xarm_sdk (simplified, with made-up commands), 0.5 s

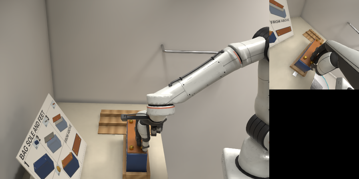R 522 94 141, 0 0 -100, 28 -96 0, 10, tips 18 51 175, 34 87 178, 8 78 175, -13 57 87, -30 57 78. Base. Camera 431 1059 862, 12 -89 -45, -99 -16 4
arm.set_servo_cartesian([521.6, 94.1, 141.5, 179.8, 0.0, 16.2])
arm.set_gripper_position(63)
arm.move_thumb(17.7, 51.1, 175.2)
arm.move_index(34.3, 86.7, 177.6)
arm.move_middle(7.9, 78.2, 174.6)
arm.move_ring(-13.5, 56.9, 87.1)
arm.move_little(-30.4, 57.5, 78.2)
base.move(0.0, 0.0, 0.0)

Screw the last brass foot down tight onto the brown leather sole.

arm.set_servo_cartesian([520.0, 93.9, 139.7, 179.3, -0.5, 59.4])
arm.set_gripper_position(31)
arm.move_thumb(21.5, 54.9, 175.6)
arm.move_index(33.0, 82.7, 177.0)
arm.move_middle(9.0, 79.7, 177.1)
arm.move_ring(-14.5, 57.0, 94.2)
arm.move_little(-29.5, 55.9, 84.5)
base.move(-0.2, 0.1, 0.0)
